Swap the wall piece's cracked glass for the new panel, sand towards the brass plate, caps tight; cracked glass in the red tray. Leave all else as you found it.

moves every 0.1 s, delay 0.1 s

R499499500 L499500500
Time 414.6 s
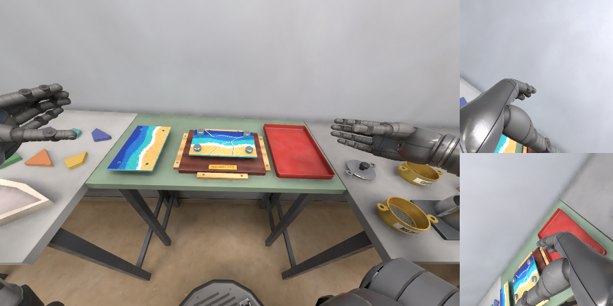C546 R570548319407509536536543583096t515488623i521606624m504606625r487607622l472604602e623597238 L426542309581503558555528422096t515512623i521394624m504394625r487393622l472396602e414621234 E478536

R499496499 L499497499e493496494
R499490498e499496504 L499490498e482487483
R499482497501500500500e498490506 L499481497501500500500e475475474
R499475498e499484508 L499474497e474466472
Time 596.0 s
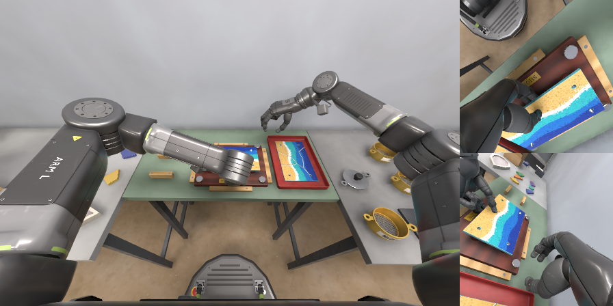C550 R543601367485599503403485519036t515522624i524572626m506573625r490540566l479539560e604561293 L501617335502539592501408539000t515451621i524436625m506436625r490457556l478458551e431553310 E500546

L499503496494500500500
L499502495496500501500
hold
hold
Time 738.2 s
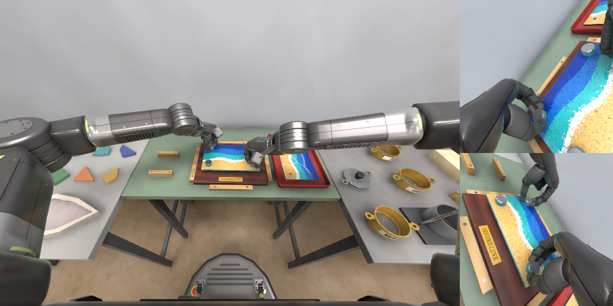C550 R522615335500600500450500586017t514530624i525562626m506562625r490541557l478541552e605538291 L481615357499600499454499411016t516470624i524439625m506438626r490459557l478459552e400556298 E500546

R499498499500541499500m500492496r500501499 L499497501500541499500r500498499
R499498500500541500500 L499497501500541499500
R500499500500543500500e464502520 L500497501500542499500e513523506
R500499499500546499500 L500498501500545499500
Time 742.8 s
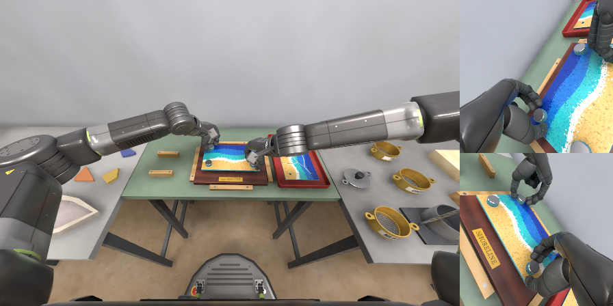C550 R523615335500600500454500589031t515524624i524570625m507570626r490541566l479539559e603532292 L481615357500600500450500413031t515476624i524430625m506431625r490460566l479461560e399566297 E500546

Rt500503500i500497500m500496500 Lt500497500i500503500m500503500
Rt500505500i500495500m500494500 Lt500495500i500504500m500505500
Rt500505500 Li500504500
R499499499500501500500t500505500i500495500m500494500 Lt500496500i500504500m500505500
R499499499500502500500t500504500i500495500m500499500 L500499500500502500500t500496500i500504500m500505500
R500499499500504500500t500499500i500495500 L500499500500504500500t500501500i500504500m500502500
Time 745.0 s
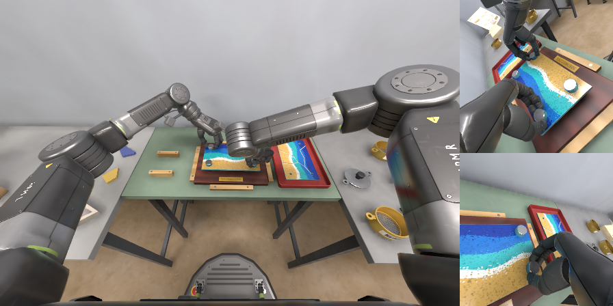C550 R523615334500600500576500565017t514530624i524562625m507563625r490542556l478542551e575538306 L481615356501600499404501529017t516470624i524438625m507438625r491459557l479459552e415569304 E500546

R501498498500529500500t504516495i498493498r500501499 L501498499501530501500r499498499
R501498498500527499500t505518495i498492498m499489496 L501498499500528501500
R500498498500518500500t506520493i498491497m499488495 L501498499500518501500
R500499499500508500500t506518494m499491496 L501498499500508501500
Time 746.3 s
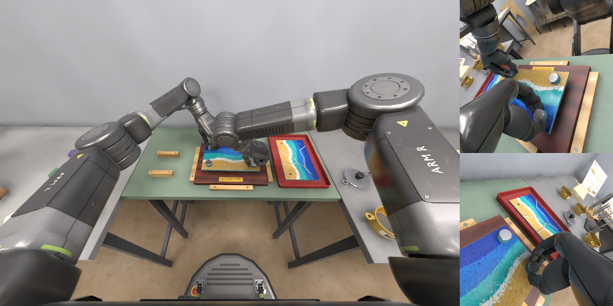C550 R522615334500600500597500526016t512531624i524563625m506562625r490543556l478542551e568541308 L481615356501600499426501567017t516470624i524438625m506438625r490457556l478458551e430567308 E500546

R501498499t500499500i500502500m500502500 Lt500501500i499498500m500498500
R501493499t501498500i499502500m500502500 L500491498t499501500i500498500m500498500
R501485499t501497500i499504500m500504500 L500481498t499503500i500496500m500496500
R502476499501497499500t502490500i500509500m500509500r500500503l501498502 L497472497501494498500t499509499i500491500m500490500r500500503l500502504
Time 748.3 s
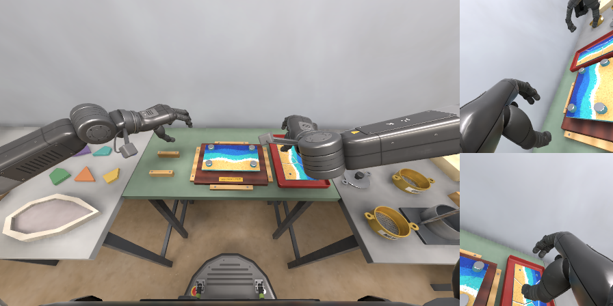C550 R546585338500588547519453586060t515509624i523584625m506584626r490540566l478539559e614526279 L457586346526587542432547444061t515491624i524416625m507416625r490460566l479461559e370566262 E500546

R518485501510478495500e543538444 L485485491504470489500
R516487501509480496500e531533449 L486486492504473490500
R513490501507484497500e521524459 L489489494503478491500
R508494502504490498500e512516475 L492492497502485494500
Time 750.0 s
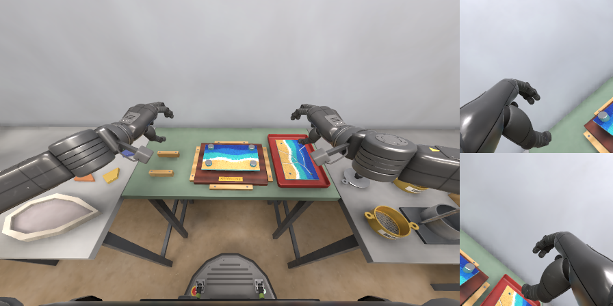C550 R554578340487579559482439577060t515509624i523584625m506584626r490540566l478539559e633544253 L449578342516579559478561424061t515491624i524416625m507416625r490460566l479461559e368570257 E500546

hold
hold
hold
hold
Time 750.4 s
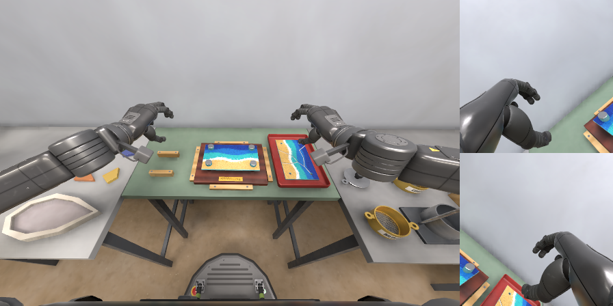C550 R554578340487579559482439577060t515509624i523584625m506584626r490540566l478539559e633544253 L449578342516579559478561424061t515491624i524416625m507416625r490460566l479461559e368570257 E500546

done
